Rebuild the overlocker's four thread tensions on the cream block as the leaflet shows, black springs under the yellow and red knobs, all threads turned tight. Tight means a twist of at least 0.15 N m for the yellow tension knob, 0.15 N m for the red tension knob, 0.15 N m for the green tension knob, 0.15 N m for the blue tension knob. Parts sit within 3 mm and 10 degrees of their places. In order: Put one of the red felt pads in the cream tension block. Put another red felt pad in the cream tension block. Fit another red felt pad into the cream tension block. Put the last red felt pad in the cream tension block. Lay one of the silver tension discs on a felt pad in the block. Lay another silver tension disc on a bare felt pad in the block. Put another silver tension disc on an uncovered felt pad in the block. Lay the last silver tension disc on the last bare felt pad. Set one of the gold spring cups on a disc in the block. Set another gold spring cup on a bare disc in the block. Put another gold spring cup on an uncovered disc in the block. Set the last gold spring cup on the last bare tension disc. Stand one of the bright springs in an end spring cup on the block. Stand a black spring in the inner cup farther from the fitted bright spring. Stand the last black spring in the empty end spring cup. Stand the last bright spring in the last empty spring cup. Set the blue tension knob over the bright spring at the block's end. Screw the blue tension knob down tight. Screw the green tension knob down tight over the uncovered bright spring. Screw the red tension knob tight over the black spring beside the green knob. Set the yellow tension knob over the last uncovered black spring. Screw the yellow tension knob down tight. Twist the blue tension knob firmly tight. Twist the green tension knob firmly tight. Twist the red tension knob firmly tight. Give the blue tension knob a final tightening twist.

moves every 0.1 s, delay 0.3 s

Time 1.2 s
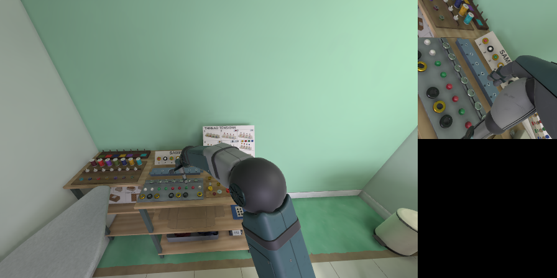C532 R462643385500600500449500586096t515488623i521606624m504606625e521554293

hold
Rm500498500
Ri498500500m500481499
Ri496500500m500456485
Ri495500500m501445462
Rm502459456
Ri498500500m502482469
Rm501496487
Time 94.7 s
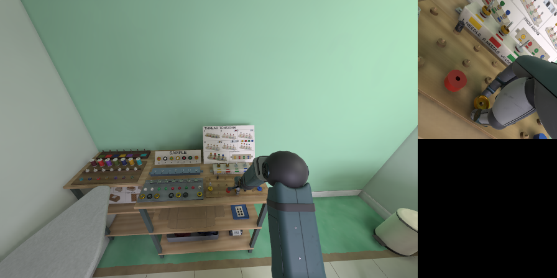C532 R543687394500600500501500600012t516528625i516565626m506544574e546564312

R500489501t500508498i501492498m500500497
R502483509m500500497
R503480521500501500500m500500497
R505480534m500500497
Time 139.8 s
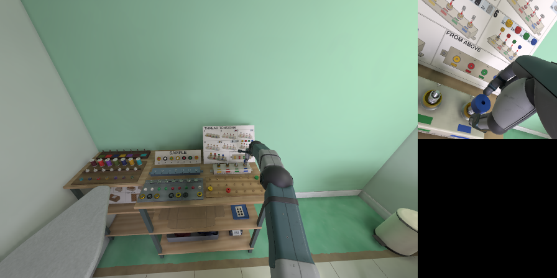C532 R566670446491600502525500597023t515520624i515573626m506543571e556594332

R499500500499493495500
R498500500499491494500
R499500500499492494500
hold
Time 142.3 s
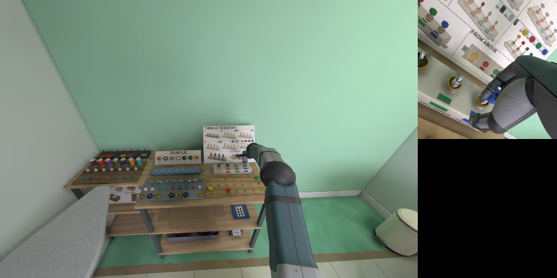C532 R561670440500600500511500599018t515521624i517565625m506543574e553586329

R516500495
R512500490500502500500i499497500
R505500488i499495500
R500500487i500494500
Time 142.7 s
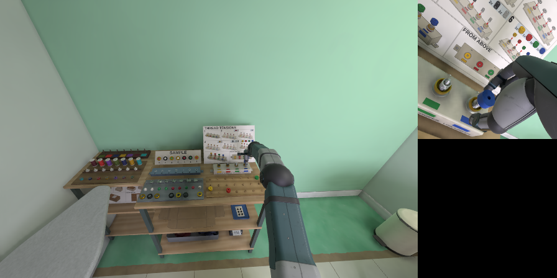C532 R566670442500600500513500599025t515521624i515579626m506543574e556590330

R495500487i501492499
R490500489500499500500i502491499
R485500495500498500500i502490499
R482500502500497500500
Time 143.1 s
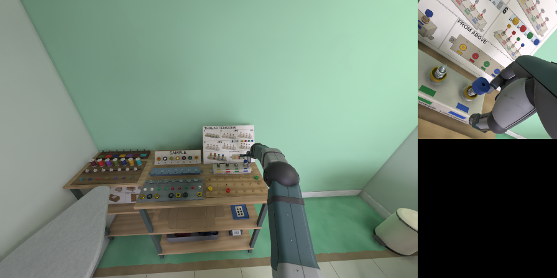C532 R568670437500600500515500599026t515521624i513580626m506543574e556584327

R482500508500497500500i501499500
R488501512i501503501
R496502514i500505501
R501502515i500507502
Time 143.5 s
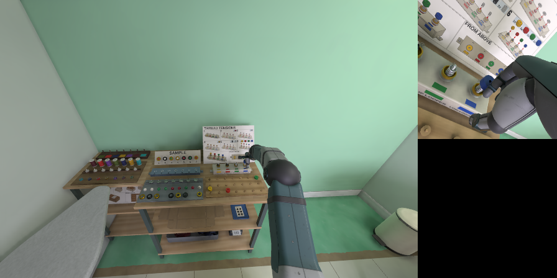C532 R563670436500600501512499599019t515521624i515566624m506543574e554583327

R507501513i499510502
R513501509500501500500i498510501
R517500503500502500500i498507500
R517500497500502500500
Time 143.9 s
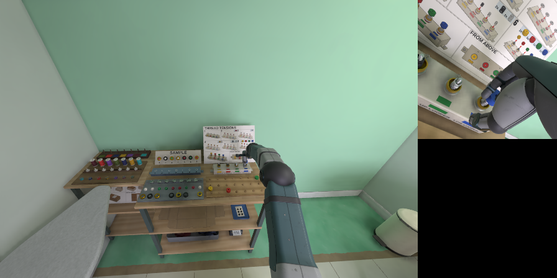C532 R562670441500600500511500599020t515521624i517568625m506543574e554589330

R514500492500502500500i498498500
R508500488i499496500
R501500487i499495500
R497499487i500493499
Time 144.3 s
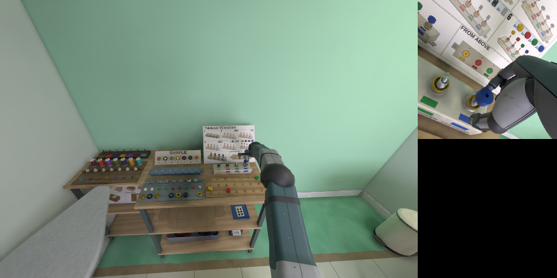C532 R567670442500600500514500599025t515521624i515579626m506543574e556589329

R492500489i501491499
R486500493500498500500i502490499
R483500499500497500500
R481500506500497500500
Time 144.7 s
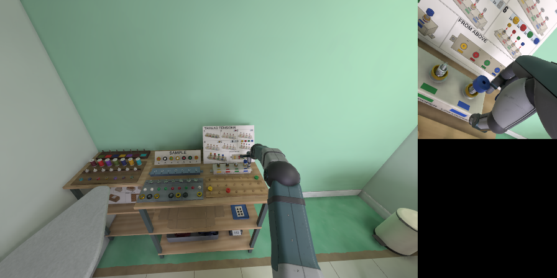C532 R568670436500600500515500599025t515521624i513578626m506543574e555583326

R486501511i501502501
R494502513499498500500i500505501
R500501514i500506501
R505501514500500500500i499508501
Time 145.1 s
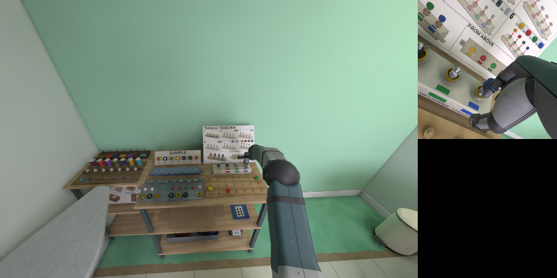C532 R563670436500600501512499599019t515521624i515567624m506543574e554582327

R511501511501502500500i499510501
R516500507i498509501
R514500502500502500500i498506501
Ri498501500
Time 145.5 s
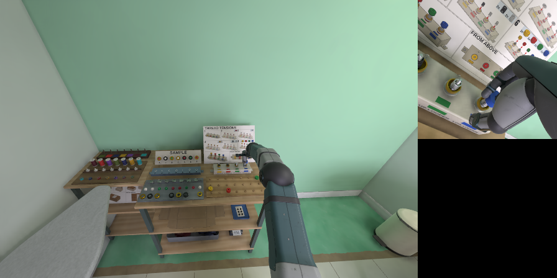C532 R562670442500600500511500599020t515521624i517569625m506543574e554589330

R502500500i498498500
R500500500500500500500i499496499
R501500499i499495499
R506500496500501500500i500495499
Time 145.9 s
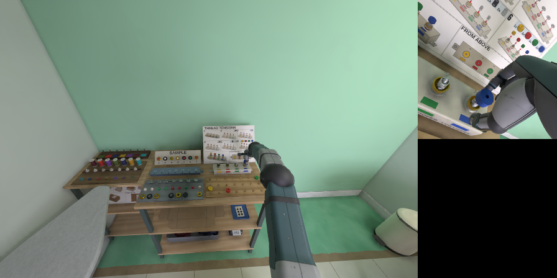C532 R565671443500600500513500599025t515521624i515579626m506543574e555591330

R510499493i500494500
R508499488500501500500i501493500
R503500485i501492499
R496500486i502491499
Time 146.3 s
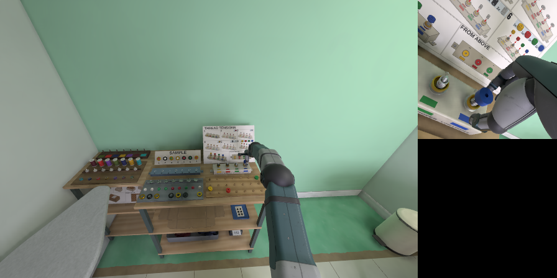C532 R567671442500600500514500599025t515521624i514578625m506543574e556589329

R490500488500499500500i502490499
R484500494500498500500i502491499
R482500501499497500500i501496500
R485500508499497500500i501501500
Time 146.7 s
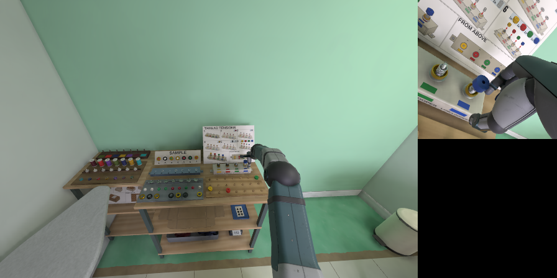C532 R568671437500600501515500599023t515521624i514573625m506543574e555583326

R490501512500498500500i500504501
R496501515i500507501
R502501515500500500500i499509502
R510501513500501500500i499512502
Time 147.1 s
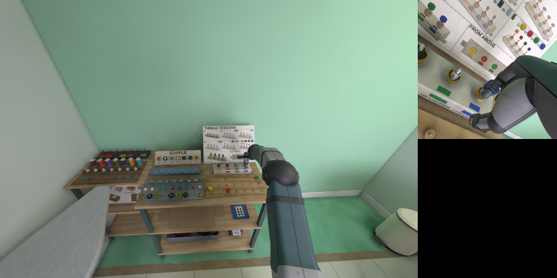C532 R562670437500600500511500599018t515521624i516564624m506543574e554584328

R517501507500502500500i498513502
R522501499500503500500i498510501
R521501492500503500500i498503500
R513500488i498498500
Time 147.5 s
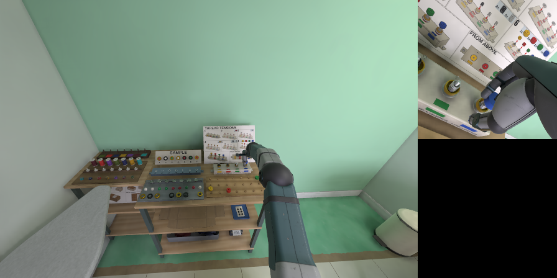C532 R563670443500600500511500599022t515521624i517572626m506543574e555590330

R503499486500501500500i499496499
R495500487i500494499
R490500489500499500500
R484500495500497500500i501494500
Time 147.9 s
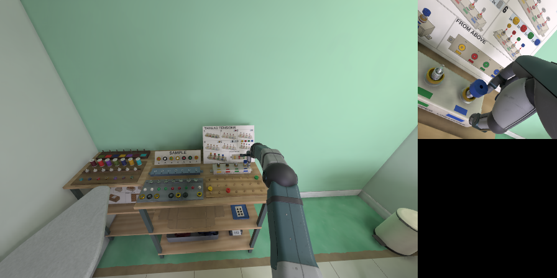C532 R569671439500600500514500599025t515521624i514578626m506543574e556586328

R478500501500497500500i502494500
R476501509500496500500
R483502515i501504501
R495502516i500507501
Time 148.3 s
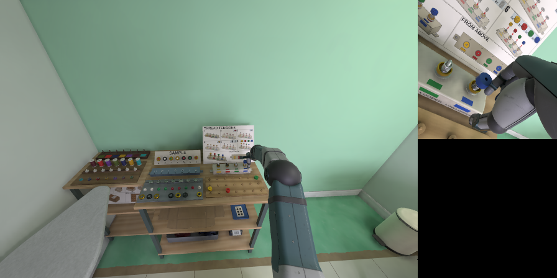C532 R565671436500600501513499599020t515521624i515569625m506543574e554582327

R505501514
R511499510500501500500
R517499506500502500500i498505501
R523499500500503500500i498508501
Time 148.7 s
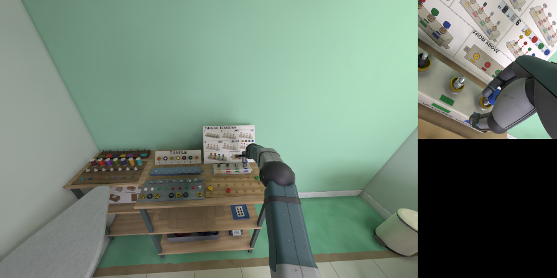C532 R561671441500600500511500599021t515521624i516570625m506543574e553588329

R526499493501504500500i496509501
R525500487
R517501483i495496499
R498500485i498495499
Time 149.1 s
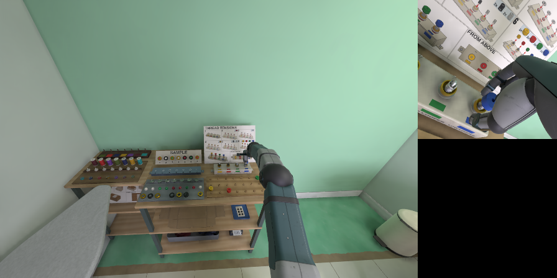C532 R565671442500600500512500599023t515521624i519575626m506543574e556589329

R487500489499499500500i500496500
R483500495499498500500i501496500
R479500501500497500500i502495500
R475500508500496500500i502493499
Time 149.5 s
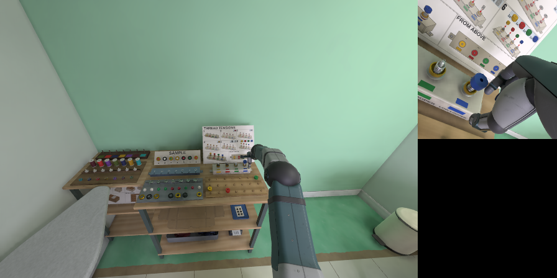C532 R568671437500600501515499599024t515521624i514576625m506543574e556584327

R472500514i503492499
R475500517i503493499
R477500519
R481501517500496498500
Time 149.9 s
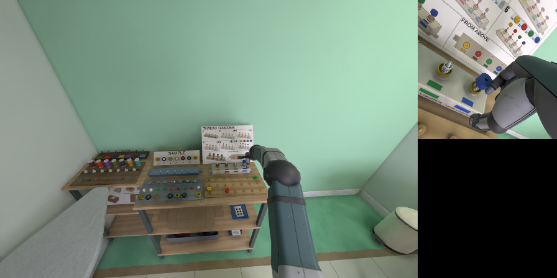C532 R565671437499600500514500599023t515521624i514574625m506543574e553585328

R485501513i501508502
R488500509500498499500i501513503
R491500507i501518503
R493500512500498499500i501521503
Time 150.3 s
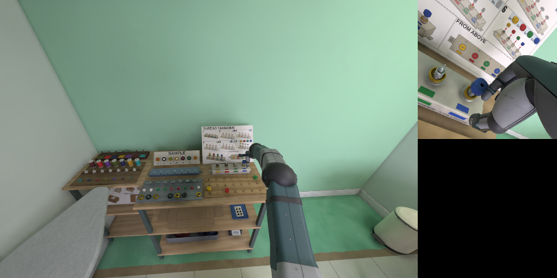C532 R566671441499600500515500599015t515521624i516558623m506543574e554589330

R493501517i501524503
R489501518i501528504
R486502511i502519501
Ri499497500
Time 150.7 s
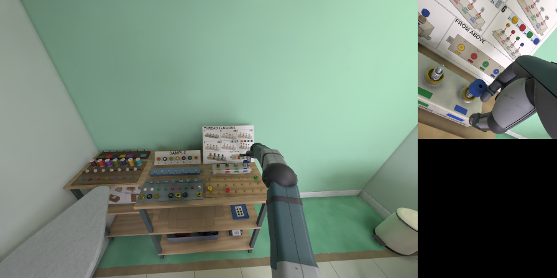C532 R569671443499600501515500599016t515521624i516561623m506543574e556592332

R503498499i498490499
R503500500i498489499
hold
R500500500
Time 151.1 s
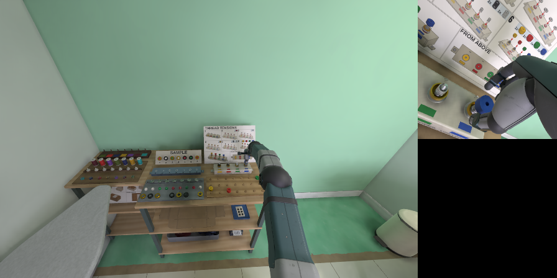C532 R566671446499600500513500599028t515521624i517584626m506543574e555594332

R499500500
R497500501i500499500
R496499501500499500500
hold
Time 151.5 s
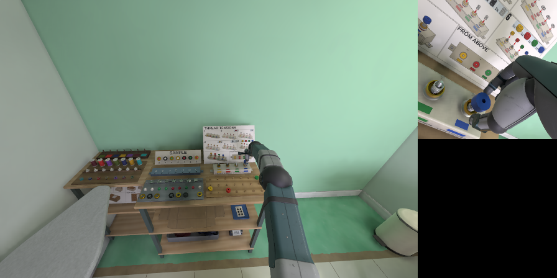C532 R566671446500600500513500599023t515521624i515574625m506543574e555594332

hold
hold
R499499500500490493500t500502500i500498500
R497499499500479485500t501507499i501494499m500500498
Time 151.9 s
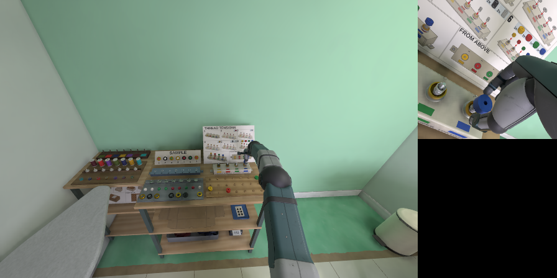C532 R565671446500600500512500599022t515521624i515573625m506543574e555595332

R496499499501475482500t500502500i500498500m500501500
R497500499502477482500t500499500i500501500
R498501499501486489500m500500501
hold
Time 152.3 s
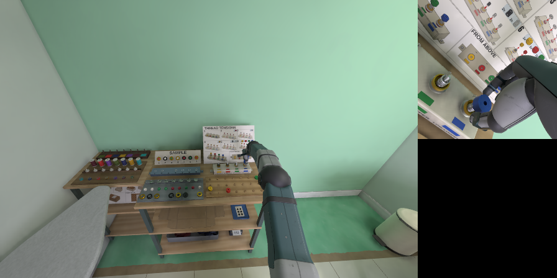C532 R565670446515599502492499600017t515525624i516570625m506543573e554594332

Rt500499500
hold
hold
hold
